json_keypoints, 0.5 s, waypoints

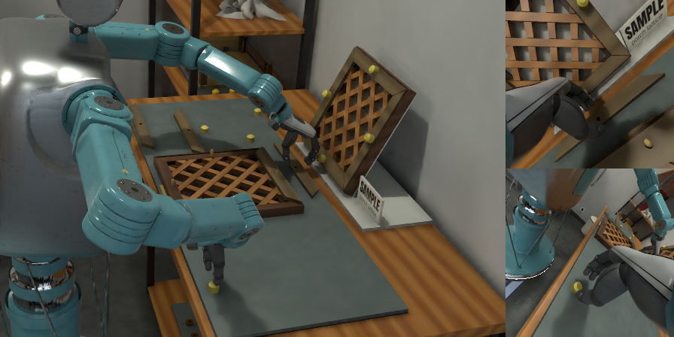R 293 -334 59, 0 0 -100, 17 99 0, 32, tips 16 23 124, 24 70 125, 6 70 125. L 679 71 43, 0 0 -100, -100 9 0, 41, tips 15 -19 124, 21 -74 125, 4 -75 125. Base. Camera -177 -1454 965, 38 79 -48, 92 -39 8
{"right": {"points": [292.8, -334.4, 178.7, 288.1, -360.0, 58.7, 297.0, -308.9, 58.7], "thumb": [15.6, 23.3, 124.3], "index": [23.8, 70.1, 125.0], "middle": [6.4, 70.2, 124.8]}, "left": {"points": [679.1, 71.5, 163.4, 649.0, 74.3, 43.3, 709.4, 68.7, 43.4], "thumb": [15.0, -18.9, 124.2], "index": [21.2, -74.4, 125.4], "middle": [4.2, -74.5, 125.4]}, "base": [0.0, 0.0, 0.000]}

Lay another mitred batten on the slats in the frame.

{"right": {"points": [292.9, -334.2, 178.9, 288.2, -359.9, 58.9, 297.1, -308.6, 58.9], "index": [23.8, 70.9, 125.4], "middle": [6.4, 71.1, 125.1]}, "left": {"points": [678.6, 71.7, 146.7, 655.2, 73.8, 26.6, 702.8, 69.4, 26.8], "thumb": [15.1, -25.2, 124.2], "index": [21.2, -66.8, 125.4], "middle": [4.2, -66.9, 125.4]}, "base": [0.1, 0.0, 0.000]}
